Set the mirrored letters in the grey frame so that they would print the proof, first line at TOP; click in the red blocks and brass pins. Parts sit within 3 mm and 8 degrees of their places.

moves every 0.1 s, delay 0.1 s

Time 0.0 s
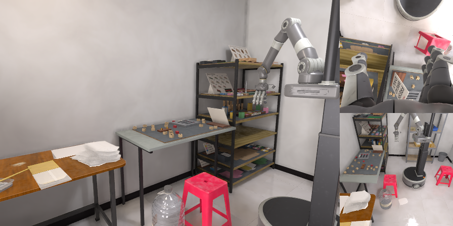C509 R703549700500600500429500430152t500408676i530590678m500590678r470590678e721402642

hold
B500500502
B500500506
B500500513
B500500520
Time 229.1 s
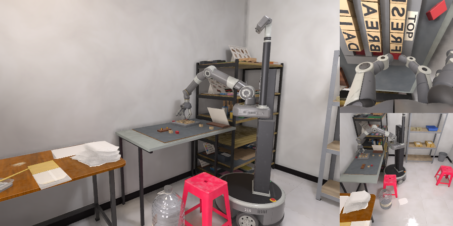C509 R545603805499600501432499573013t500480676i530624657m500516678r470624657e594481736

R501515498t500502499i500500501m500496499
R501517498t500504499i500498503m500493498r500495504
R501518498i500494505r500493506
R501513499t500504499i500493506r500492506
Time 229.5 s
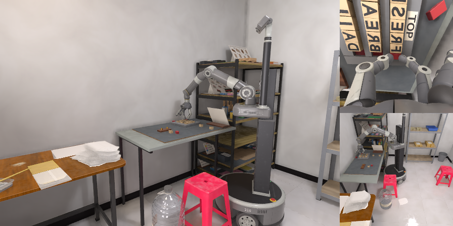C509 R545603805498600501432498573013t500480676i530625657m500516678r470623658e594481736

R500506499i500495504r500492506
R500502500r500492506
Ri500501499m500494498r500494504
Rr500496503
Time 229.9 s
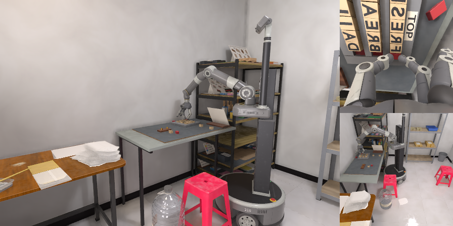C509 R545603805499600501432499573010t500481675i530614666m500515678r470614666e594481736

R501502499
Rr500499501
R501500499t500501500i500505496m500497499r500501500
R501496499t500494501i500509493m500504500r500507495
R498490491500501500500t500487501i500508493m500513500r500512491
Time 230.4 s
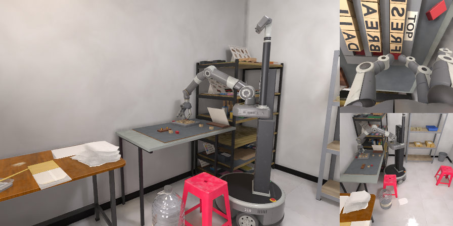C509 R545603805499600501432499573009t500482675i530612667m500515678r470610668e594481736

R494483476t500485501i500506495m500515500
R490483460501502500500t500489500i500507494r500509493
R487489448501503500500
R485494441500504500500
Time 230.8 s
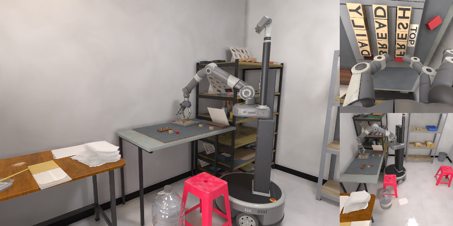C509 R543597795498600501433498574036t500469676i530621660m500529678r470622659e594474729

R484497440500504500500
R485499440500504500500e495489460
R485500440500504500500
R484499439500504500500
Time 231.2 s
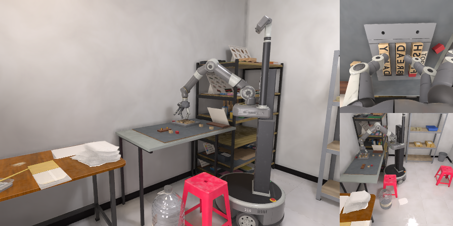C509 R536595769498600502438497579040t500467676i530625657m500531678r470623659e593467711

R485500440501503500500
R485501440501503500500
R485501440500504500500
R485501441500504500500
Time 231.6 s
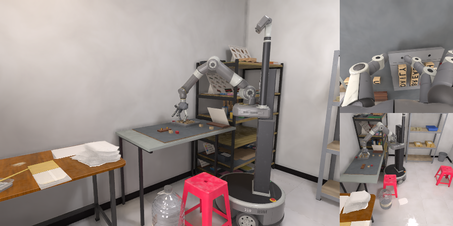C509 R529595741498600504443495582040t500467676i530625657m500531678r470623659e593464694

R485501440500504500500
R485502439500503500500
R484503440500503501500
R485503444500503501500
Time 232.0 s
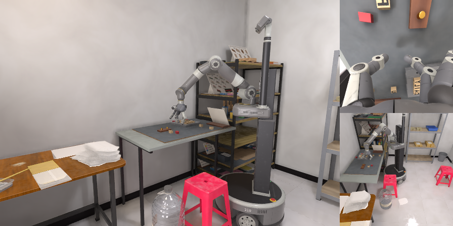C509 R522596715498600505448495585040t500467676i530625657m500531678r470623659e593465679

R487504448500503500500
R489506457500503500500e499512473
R492508470500502501500
R496508483500501501500
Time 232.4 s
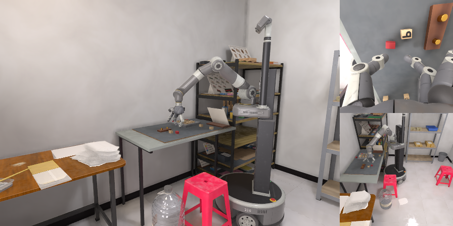C509 R516598692498600505452494588040t500467676i530625657m500531678r470623659e593469666

R499506494
R500504499
hold
hold
